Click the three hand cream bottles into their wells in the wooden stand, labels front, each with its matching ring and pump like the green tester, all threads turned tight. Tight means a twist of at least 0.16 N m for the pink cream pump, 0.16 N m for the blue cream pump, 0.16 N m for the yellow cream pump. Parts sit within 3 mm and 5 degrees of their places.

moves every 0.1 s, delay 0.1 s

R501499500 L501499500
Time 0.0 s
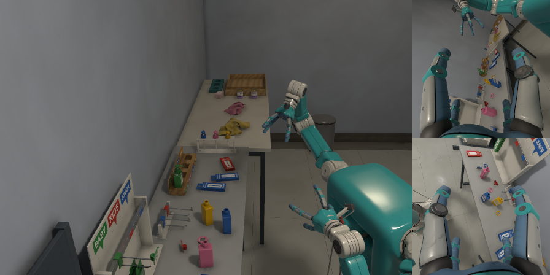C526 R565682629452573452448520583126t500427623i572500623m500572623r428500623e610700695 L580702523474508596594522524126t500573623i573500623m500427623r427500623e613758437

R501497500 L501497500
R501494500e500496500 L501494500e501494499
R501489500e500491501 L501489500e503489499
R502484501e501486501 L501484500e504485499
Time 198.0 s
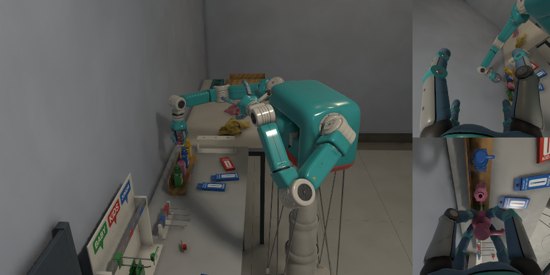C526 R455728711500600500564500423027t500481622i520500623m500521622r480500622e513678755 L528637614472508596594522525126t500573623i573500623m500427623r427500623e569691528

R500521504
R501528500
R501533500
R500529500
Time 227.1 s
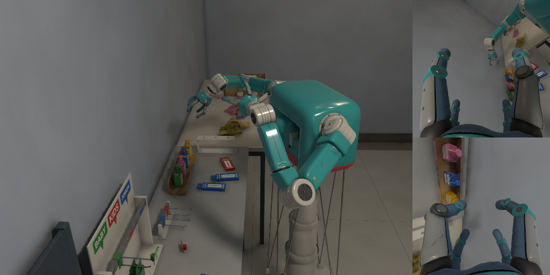C526 R474695740433574512447443563070t500458623i541500623m500541623r459500623e551674790 L529637614472508596594522525126t500573623i573500623m500427623r427500623e569691528

R500499500
hold
hold
hold
R501500500
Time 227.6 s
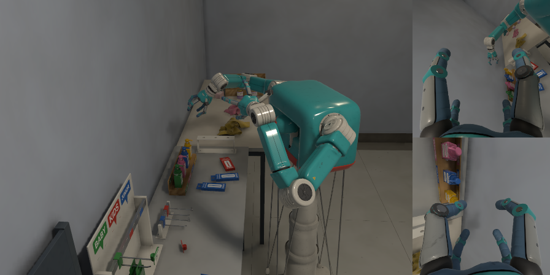C526 R474694740433574512448443563070t500458623i541500623m500541623r459500623e551674790 L528637614472508596594522525126t500573623i573500623m500427623r427500623e569691528

hold
hold
R501499501
hold
hold
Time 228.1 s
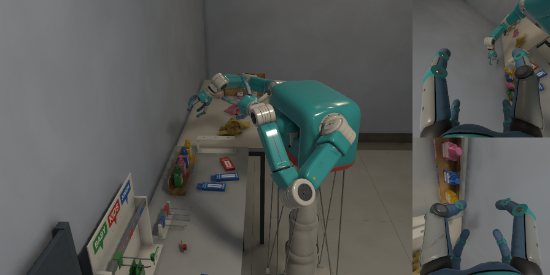C526 R474695740433574512448443563070t500458623i541500623m500541623r459500623e551674790 L528637614472508596594522525126t500573623i573500623m500427623r427500623e569691528

hold
hold
hold
hold
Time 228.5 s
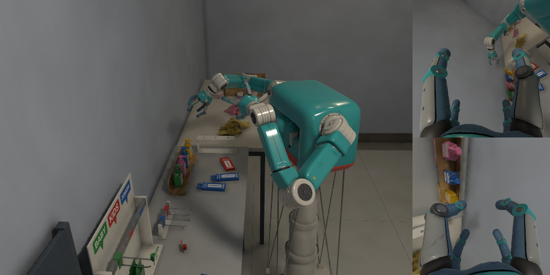C526 R474695740433574512448443563070t500458623i541500623m500541623r459500623e551674790 L528637614472508596594522525126t500573623i573500623m500427623r427500623e569691528

hold
hold
hold
hold
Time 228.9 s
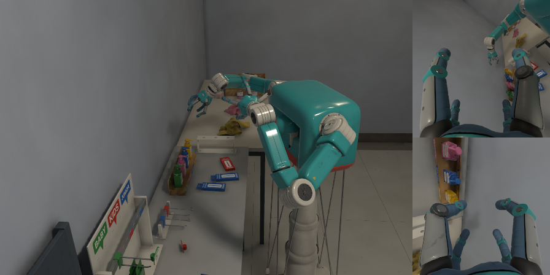C526 R474695740433574512448443563070t500458623i541500623m500541623r459500623e551674790 L528637614472508596594522525126t500573623i573500623m500427623r427500623e569691528

done
